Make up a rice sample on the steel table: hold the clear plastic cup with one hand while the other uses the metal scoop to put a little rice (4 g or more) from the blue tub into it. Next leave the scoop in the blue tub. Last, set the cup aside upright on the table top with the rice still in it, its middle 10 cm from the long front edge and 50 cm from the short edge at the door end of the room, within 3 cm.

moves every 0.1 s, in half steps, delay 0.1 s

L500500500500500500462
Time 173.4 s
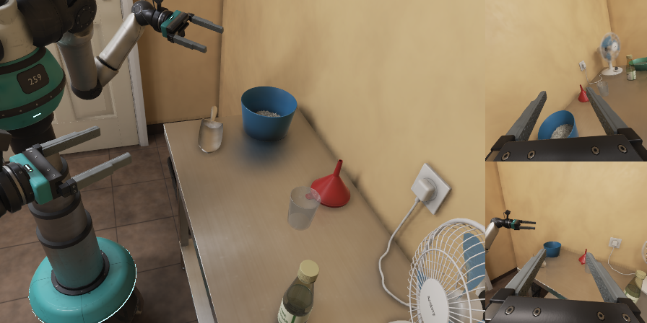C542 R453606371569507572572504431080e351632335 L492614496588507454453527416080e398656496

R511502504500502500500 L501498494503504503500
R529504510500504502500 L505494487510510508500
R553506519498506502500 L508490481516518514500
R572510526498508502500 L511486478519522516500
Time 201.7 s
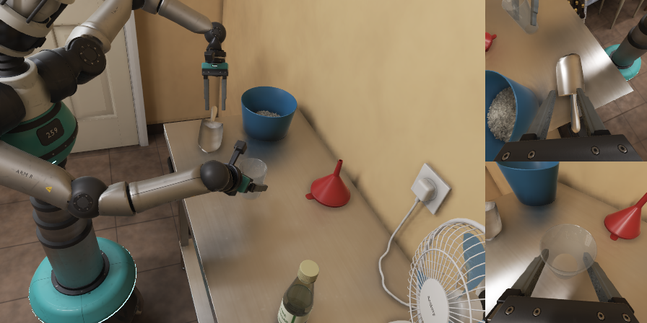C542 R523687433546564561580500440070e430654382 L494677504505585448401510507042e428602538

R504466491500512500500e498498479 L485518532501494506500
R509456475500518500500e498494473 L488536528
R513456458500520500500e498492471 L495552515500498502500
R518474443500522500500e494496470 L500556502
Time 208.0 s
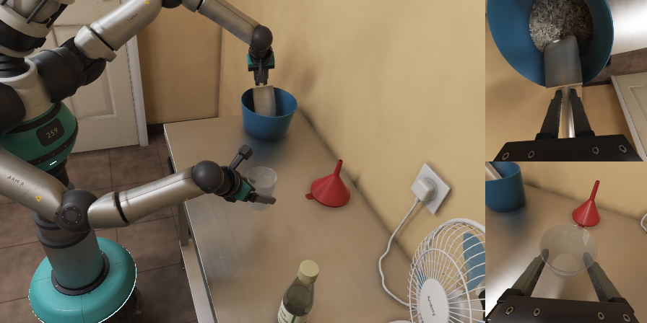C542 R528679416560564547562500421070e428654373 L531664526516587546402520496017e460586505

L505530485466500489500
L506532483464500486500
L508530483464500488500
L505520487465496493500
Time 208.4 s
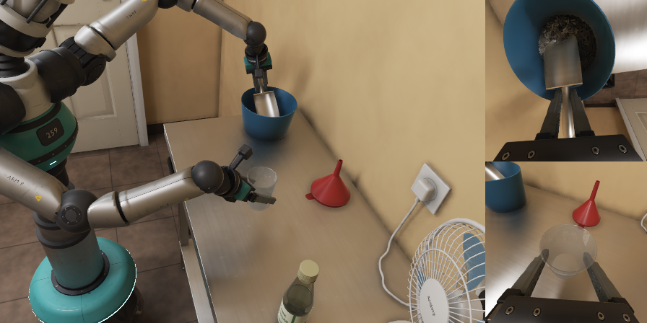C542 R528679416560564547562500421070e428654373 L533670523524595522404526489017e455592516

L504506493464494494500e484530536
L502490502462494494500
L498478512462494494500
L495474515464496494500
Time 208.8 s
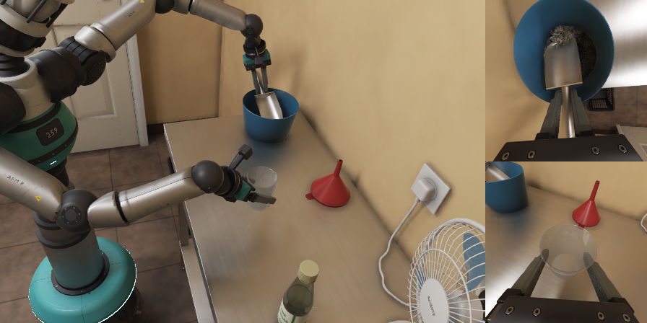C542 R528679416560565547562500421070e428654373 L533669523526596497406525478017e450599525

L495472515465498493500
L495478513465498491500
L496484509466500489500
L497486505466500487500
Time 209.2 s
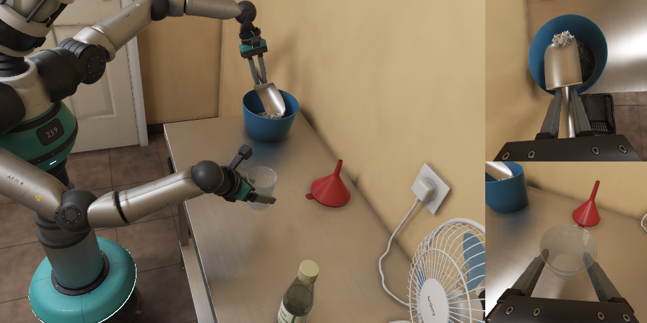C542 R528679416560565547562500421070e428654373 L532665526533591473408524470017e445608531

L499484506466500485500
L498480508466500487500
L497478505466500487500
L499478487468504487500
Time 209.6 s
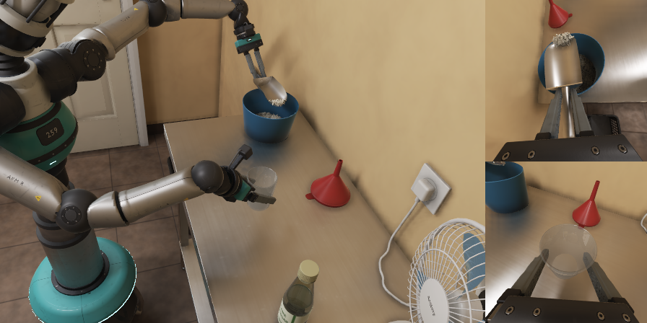C542 R528679416560565547562500421070e428654373 L531661527541577451410525464017e443613534

L501476465472510488500
L505484438483516494500
L508492416494520499500
L510494406500522500500
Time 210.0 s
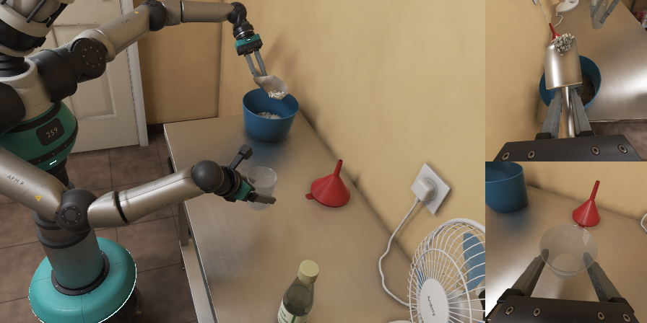C542 R528679416560565547562500421070e428654373 L532658515538568437408525471017e444616534

L510496406500524500500
L510496406500524500500
L509498408500522498500
L509496408500522498500
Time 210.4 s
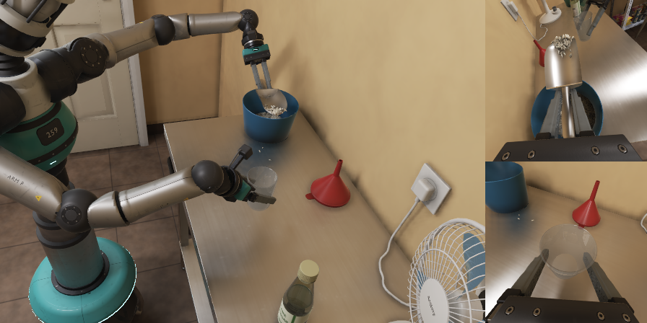C542 R528679416560565547562500421070e428654373 L534657495527568432404525487017e451628529

L509496408500524500500
L510500404502524500500
L510502404502522498500
L510502406500522498500
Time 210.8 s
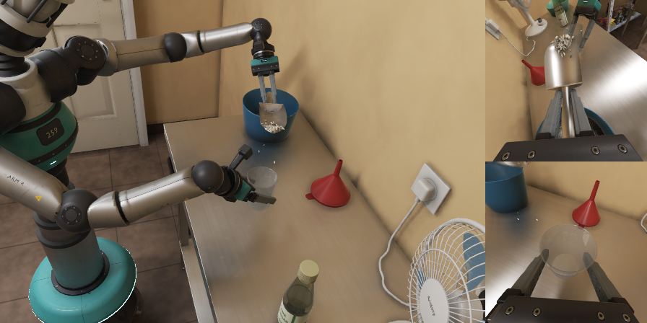C542 R528679416560565547562500421070e428654373 L536657474515569430403525504017e462635518

L509502408500524500500
L509502410500524500500
L508500412500522500500
L507500428502516500500
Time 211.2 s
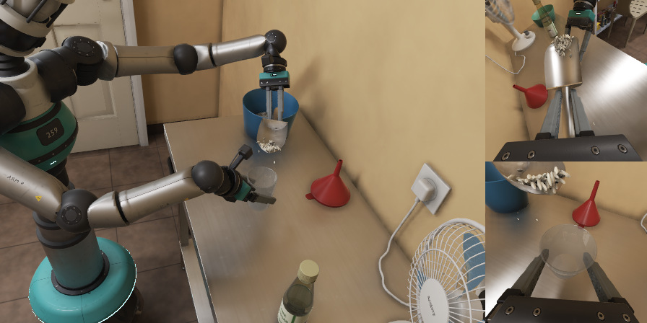C542 R528679416560565547562500421070e428654373 L537658455502570428406525521017e472636503

L505500448502512498500
L502500472
L502500490498502500500
hold
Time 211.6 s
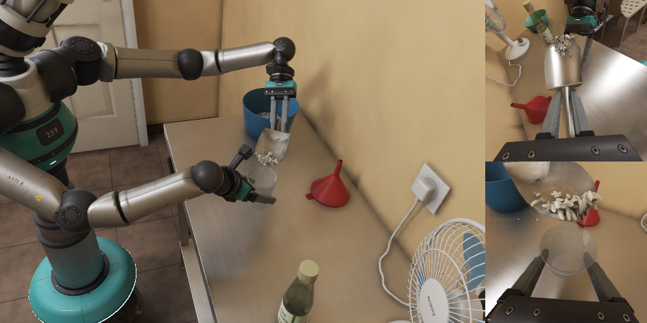C542 R528679416560565547562500421070e428654373 L538658447499571429407525527017e474635497

hold
hold
hold
L500496502509500498500
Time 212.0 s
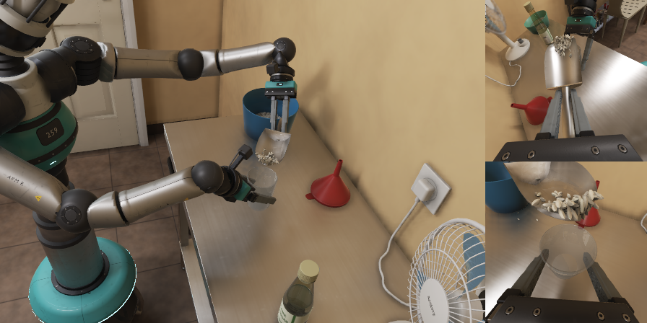C542 R528679416560565547562500421070e428654373 L538658447499570429407525527017e474635497

L500492502520502494500
L498488502527502489500
L498486502532502486500
L499484504532502484500
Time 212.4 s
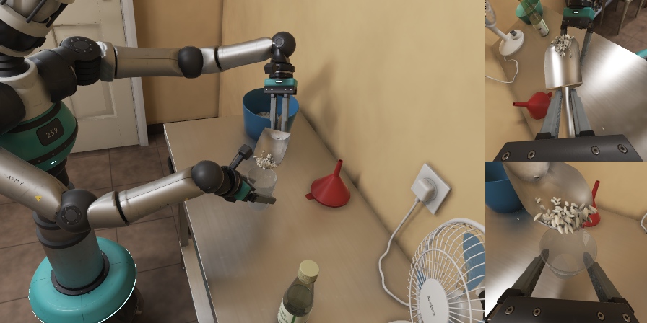C542 R528679416560565547562500421070e428654373 L538656448504582443409527533017e475632497

L498482502530502484500
L497484497528500483500
L495482495524500483500
L493480492521502480500
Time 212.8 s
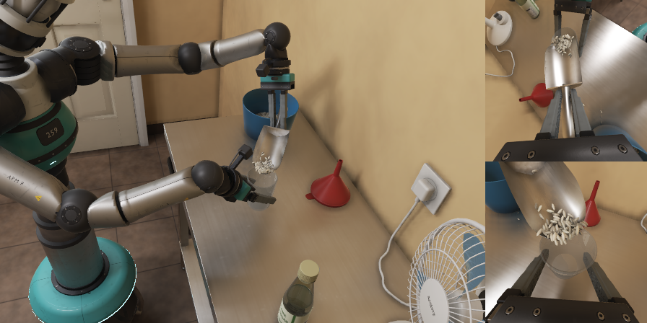C542 R528679416560565547562500421070e428654373 L537652447515591462413531539017e475629497

L493480492521502478500
L494480491521502478500
L494480489519502477500
L494480489518504475500
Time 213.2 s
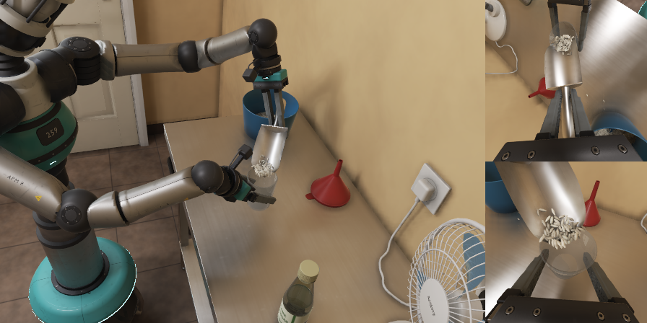C542 R528679416560565547562500421070e428654373 L536648445530592476420538546017e475628497

L494482491516506473500
L494484489512510472500
L492488488509514469500
L492490488509516469500e485502532
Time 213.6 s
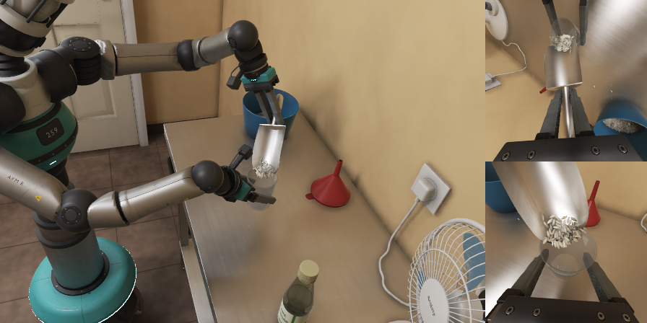C542 R528679416560564547562500421070e428654373 L535644443549585482433550555017e473629501

L492490488509516469500
L493488486509514469500
L493490486509514469500
L490490488509516469500
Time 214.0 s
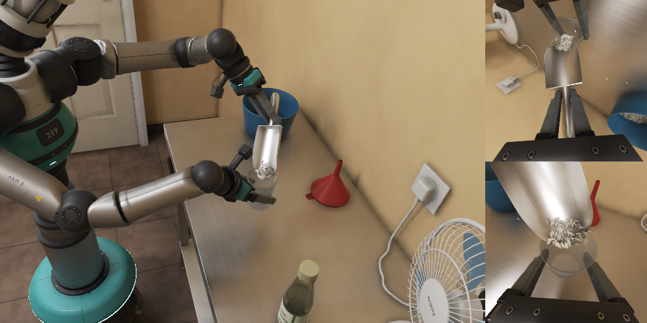C542 R528679416560565547562500421070e428654373 L533642440566573480453560565017e471630506

L490492490507516469500
L488494491507516469500
L488494491505516468500
L486496491505516468500
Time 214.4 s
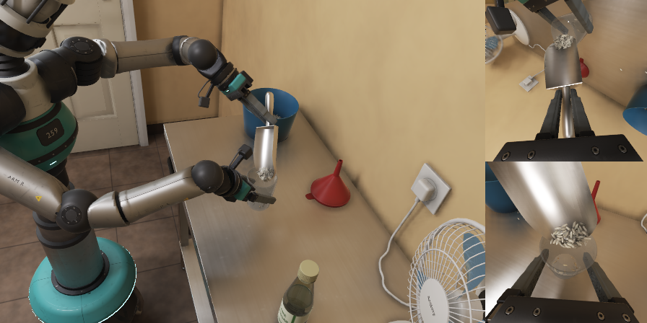C542 R528679416560565547562500421070e428654373 L531640438579556474477566571017e466632513

L486496491505516468500
L486496491505514468500
L486496491503514468500
L483498492503514468500
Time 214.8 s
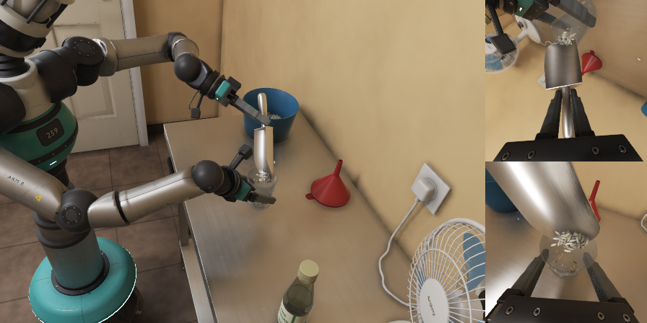C542 R528679416560565547562500421070e428654373 L527639435587536466501567574017e460632520

L481498494505516468500
L481498494505514468500
L481500494505514468500
L481500494503514466500
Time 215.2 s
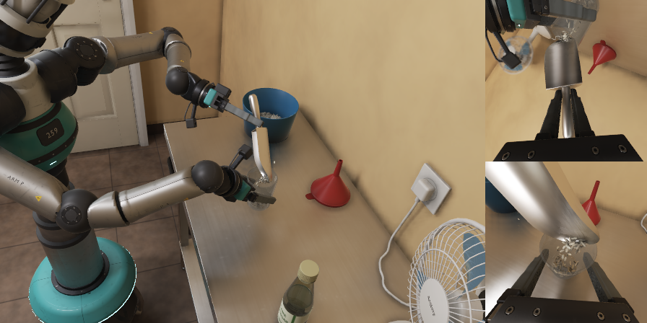C542 R528679416560565547562500421070e428654373 L523639434589516457525562575017e455632526

L480500496503514468500
L483500494503510474500
L487498495502508480500
L494498499502504488500
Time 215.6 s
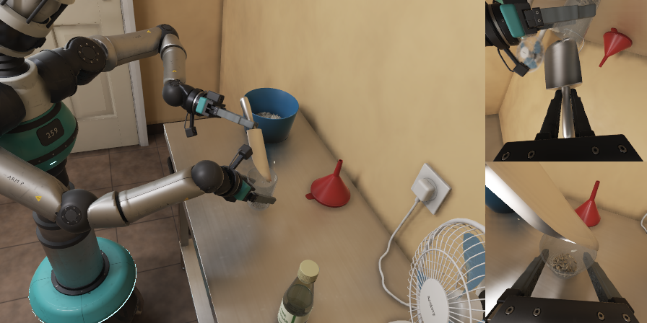C542 R528679416560564547562500421070e428654373 L519640433586500449543554573017e452631528

L500500502501500496500
L505500503496496507500
L509500504494492517500
L515498507491488523500
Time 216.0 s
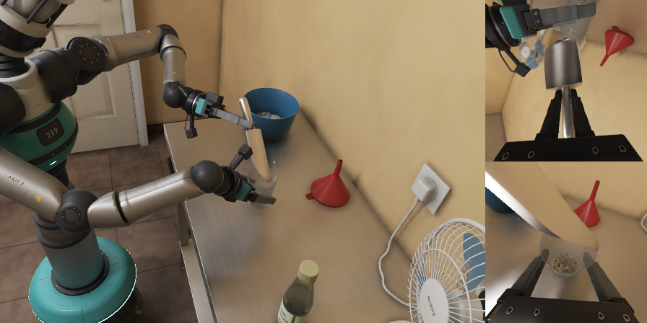C542 R528679416560565547562500421070e428654373 L520640433587503452538556573017e452631528

L517498508490488527500
L518500510490486529500
L518500512487486530500
L516502510487486530500
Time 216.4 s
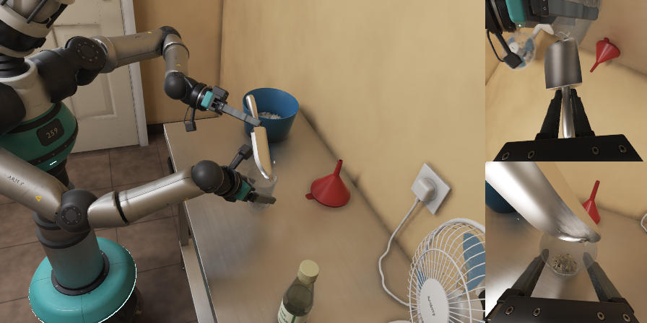C542 R528679416560565547562500421070e428654373 L524640435590519460518568571017e455632525

L514502511487486530500
L512502513488486528500
L511502515486486528500
L509504514486486528500e510492492
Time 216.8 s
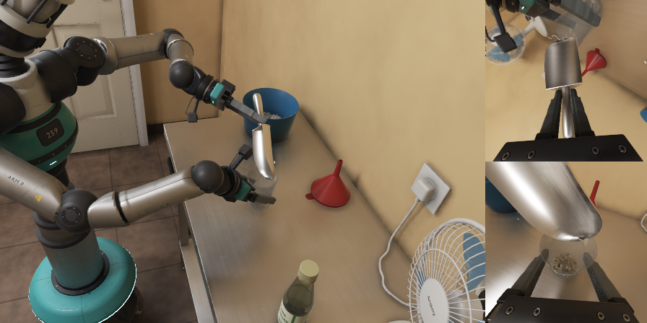C542 R528679416560565547562500421070e428654373 L527640438588535467495576565017e458632523

L507506514486486530500
L507506516486486530500
L507504514486486528500
L507504514486486528500
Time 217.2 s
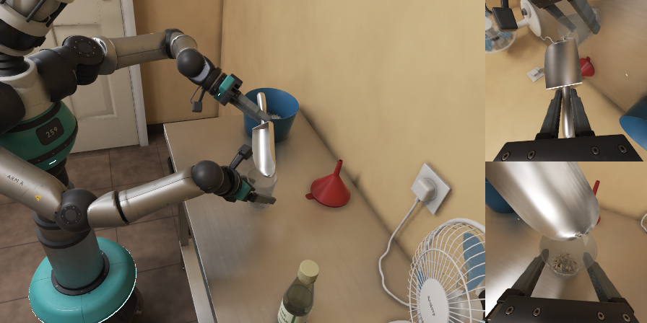C542 R528679416560565547562500421070e428654373 L529642441581550471472578555017e460631520

L507504514486486528500
L506504511487488522500
L504502509491492514500
L501500504496496507500
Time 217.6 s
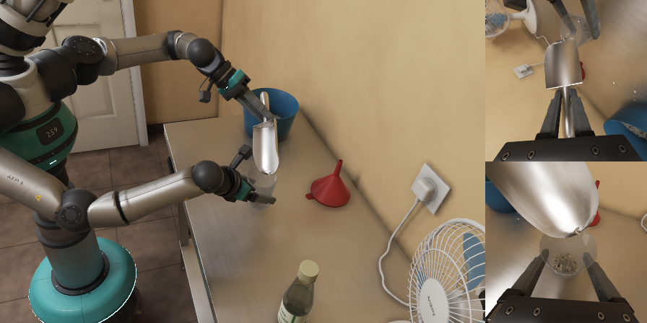C542 R528679416560565547562500421070e428654373 L530642444575561473454576545017e462631519

hold
hold
hold
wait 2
L497506505492496507500
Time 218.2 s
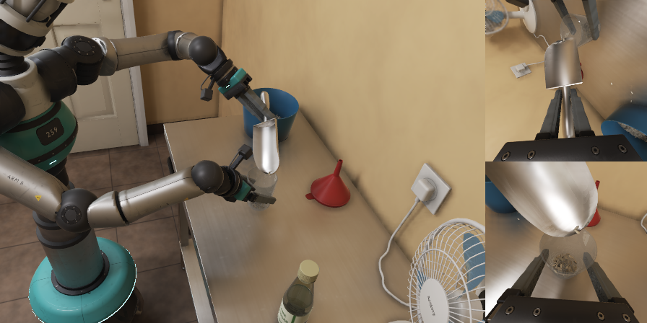C542 R528679416560565547562500421070e428654373 L530642444574562473453576545017e462631518

L492512510483492515500
L489518514477488520500
L486520516475488521500
L486522516473486523500
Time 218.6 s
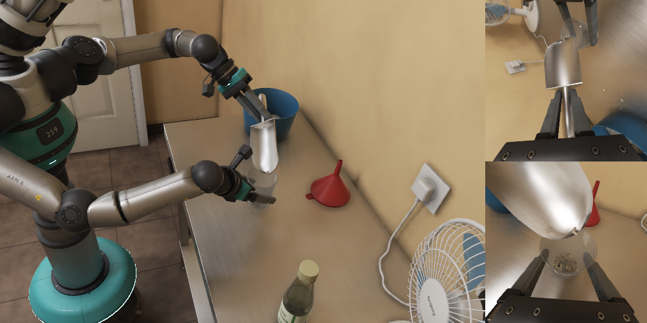C542 R528679416560564547562500421070e428654373 L528646447568567469440574530017e459629522

L486522517473486523500
L486522517472486525500
R498500500 L486522517472488525500
R495500495500498500500 L487520524475486523500
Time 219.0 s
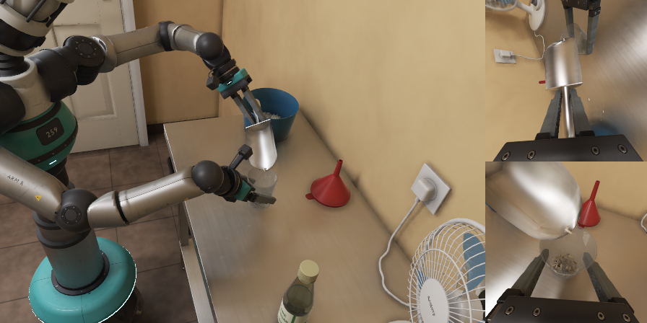C542 R528679416560564547562500421070e427654373 L525651450558571461425566508017e453626528

R490500488500496500500 L488516536477484522500
R483500482500494500500 L492510566482486519500
R478500479500492500500 L497502593489486514500e440452534
R475500474500490500500 L500496608493486513500
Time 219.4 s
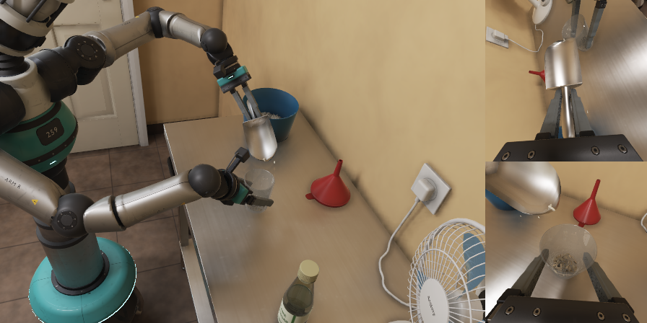C542 R525679413558564549565500424070e426656369 L524654464553574458417555492017e443617535

R471502471500488500500 L501496611496486511500
R470500469500488500500 L503496613498484512500
R470500469500490500500 L501496611498484512500
R472500468500490500500 L501496611498486512500
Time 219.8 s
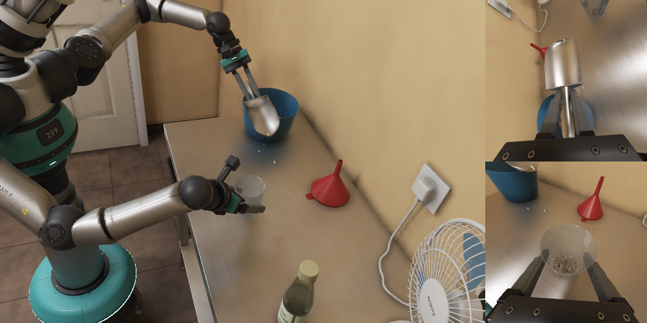C542 R519679406554564554571500429070e422658363 L524653488551577461414547481017e432610538

R472500469502490500500 L501496611498486510500
R471500471502488500500 L501496611496486509500
R471500471500490500500 L501496611496486511500
R477500475500492500500 L501496611498486512500
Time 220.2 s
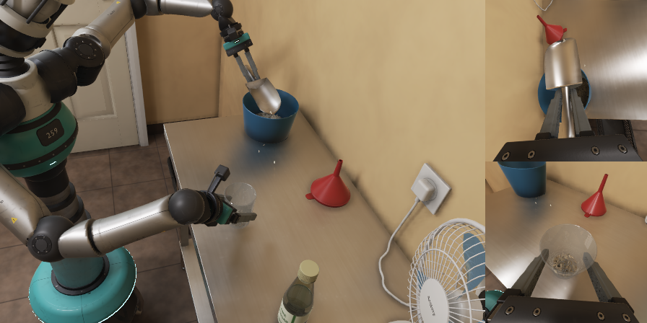C542 R512679400550564558576500435070e418660358 L525652512548580464413539471017e429609539

R480500479500492500500e488496479 L502498607500486510500
R485502485 L506504585512488511500
R490500490500496500500 L510510557524492513500
L514518519532496511500
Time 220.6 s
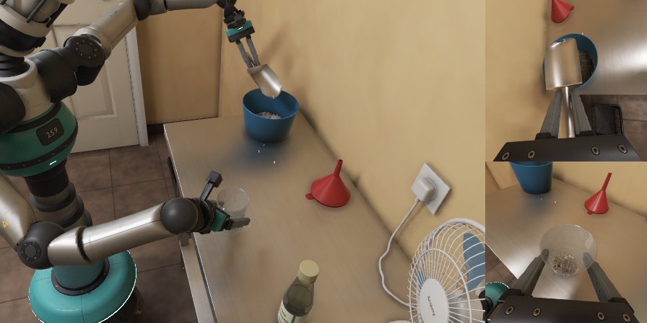C542 R509679397548564560579500438070e415660355 L526653531543586475412534466017e434610538

R500500498 L515520489535500507500
L514520472537502508500
L515520468537504508500
L517528467535504509500
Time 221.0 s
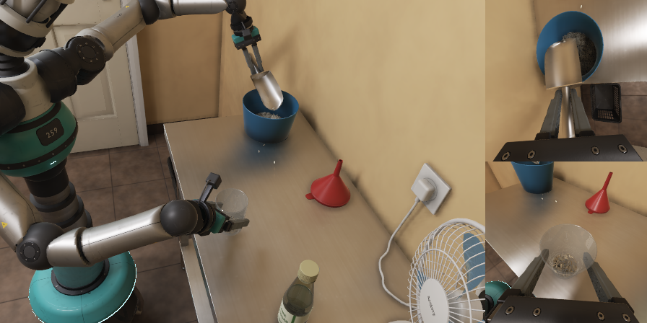C542 R509679396547564560579500438070e416660355 L529657527538593499410536477017e440613535

L520536465533502509500
L519542467525502507500
L516542473515500505500
L510538482
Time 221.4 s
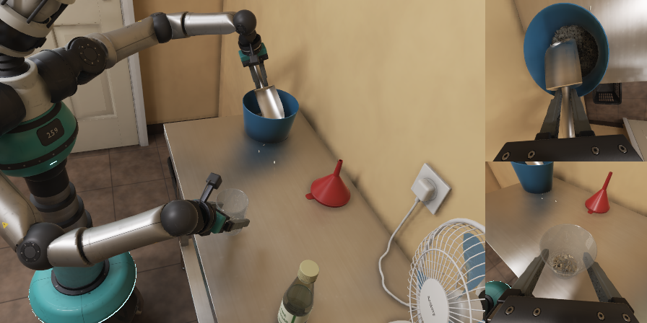C542 R509679396547564560579500438070e416660355 L533666520532593516408535485017e451626530

L506534489500500500517
L501520494
hold
L500502498
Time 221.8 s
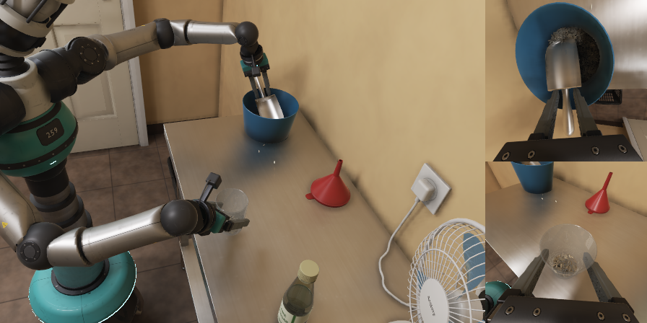C542 R509679396547564560579500438070e416660355 L533670518532593516408535485034e451627529

hold
hold
hold
hold
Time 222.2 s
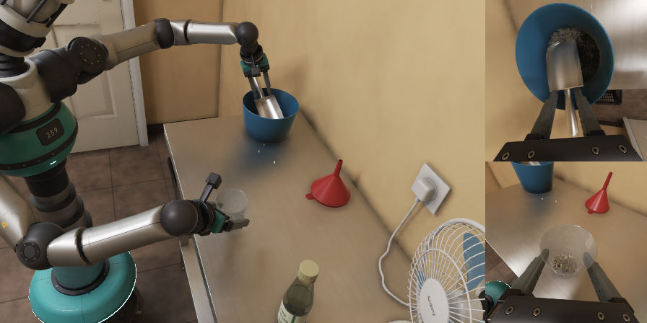C542 R509679396547564560579500438070e416660355 L533670518532593516408535485034e451627529

hold
hold
hold
hold
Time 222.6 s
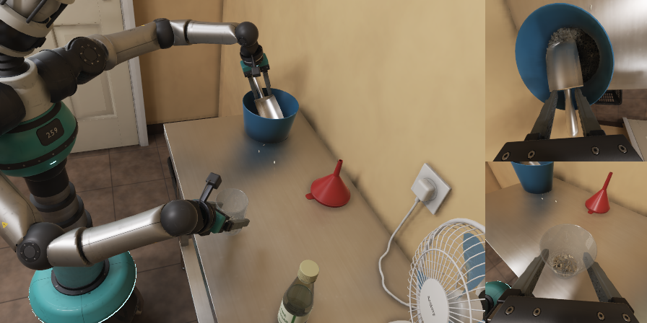C542 R509679396547564560579500438070e416660355 L533670518532593516408535485034e451627529

hold
hold
hold
hold
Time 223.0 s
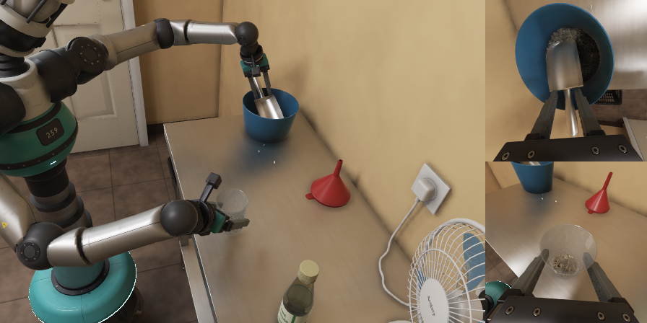C542 R509679396547564560579500438070e416660355 L533670518532593516408535485034e451627529

hold
hold
hold
hold
